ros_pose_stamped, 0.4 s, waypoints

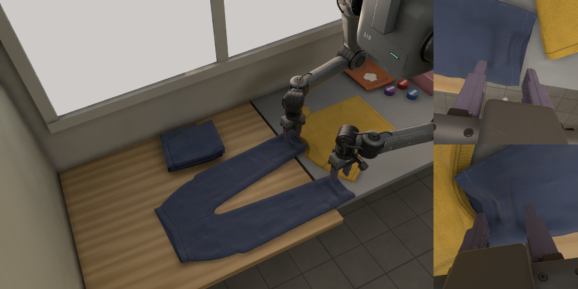R 300 -179 48, 1 0 -100, 100 0 1, 45. L 274 120 95, 0 0 -100, -100 0 0, 45. Base. Camera 1009 862 1355, -22 -65 -73, -91 41 -9
right_pose: {position: {x: 0.2999, y: -0.1792, z: 0.0482}, orientation: {x: 0.707, y: 0.707, z: 0.002, w: 0.003}}
right_gripper: {position: 0.0447}
left_pose: {position: {x: 0.2741, y: 0.1201, z: 0.0949}, orientation: {x: -0.708, y: 0.706, z: 0.000, w: 0.001}}
left_gripper: {position: 0.0453}
base: {forward: 0.0000, left: 0.0000, turn_left: 0.000}

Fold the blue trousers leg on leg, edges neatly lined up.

right_pose: {position: {x: 0.2997, y: -0.1790, z: 0.0971}, orientation: {x: 0.707, y: 0.707, z: 0.001, w: 0.002}}
left_pose: {position: {x: 0.2740, y: 0.1204, z: 0.0950}, orientation: {x: -0.707, y: 0.707, z: 0.000, w: 0.000}}
